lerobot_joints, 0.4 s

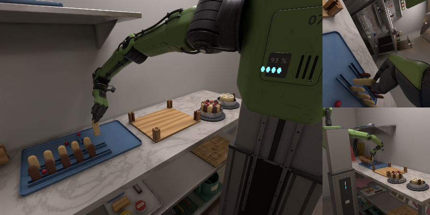R joints -56 78 33 89 -3, 175 -666 980, 56 -10 -82, 18 98 1, 0, tips 15 36 124, 16 56 125, 7 45 64, -10 42 56. Torso joints 804. Base. Camera 466 29 1323, -67 -63 -39, -67 74 -3
{"j1.pos": -56.4, "j2.pos": 78.4, "j3.pos": 32.9, "j4.pos": 88.6, "j5.pos": -3.2, "grip.pos": 0, "thumb_x.pos": 15.0, "thumb_y.pos": 35.5, "thumb_z.pos": 124.0, "index_x.pos": 16.2, "index_y.pos": 55.9, "index_z.pos": 125.0, "middle_x.pos": 6.6, "middle_y.pos": 44.6, "middle_z.pos": 63.9, "ring_x.pos": -10.3, "ring_y.pos": 42.2, "ring_z.pos": 56.1, "t1.pos": 803.8, "forward.pos": 0.0, "left.pos": 0.0, "turn_left.pos": 0.0}

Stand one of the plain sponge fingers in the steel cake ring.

{"j1.pos": -56.5, "j2.pos": 78.0, "j3.pos": 34.1, "j4.pos": 86.8, "j5.pos": -3.6, "grip.pos": 0, "thumb_x.pos": 16.0, "thumb_y.pos": 44.6, "thumb_z.pos": 121.2, "index_x.pos": 18.1, "index_y.pos": 47.2, "index_z.pos": 121.9, "middle_x.pos": 6.6, "middle_y.pos": 44.6, "middle_z.pos": 63.7, "ring_x.pos": -10.3, "ring_y.pos": 41.8, "ring_z.pos": 56.2, "t1.pos": 836.7, "forward.pos": 0.2, "left.pos": 0.0, "turn_left.pos": 0.0}
